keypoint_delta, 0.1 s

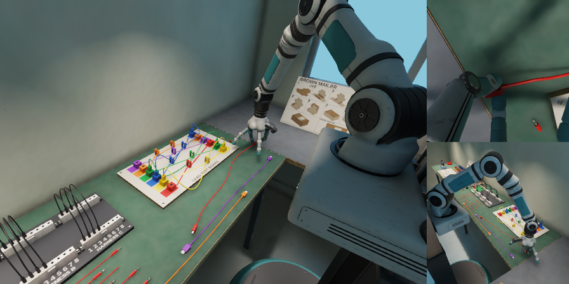R 251 572 912, 3 100 -3, -93 4 38, 77, tips 0 -7 146, 111 -36 129, 69 94 130, -9 14 148, -110 -36 130. Base. Camera 1367, 4 54 84, 100 -7 0

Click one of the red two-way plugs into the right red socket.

R500498500485501504514500496t500505497i501501500m500500499r502495498l499500499
